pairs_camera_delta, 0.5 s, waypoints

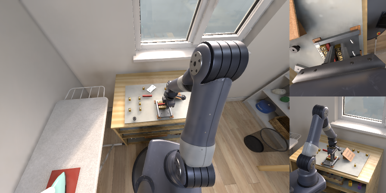R 165 72 771, 0 58 82, 10 81 -57, 23. Base. Head 15 55. Camera 724, 0 -57 -82

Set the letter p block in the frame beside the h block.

position x=-40 y=-52 z=+12 rotation rx=+0.0 ry=+3.7 rz=+5.1 | base forward=+0 left=+0 turn_left=+0.0
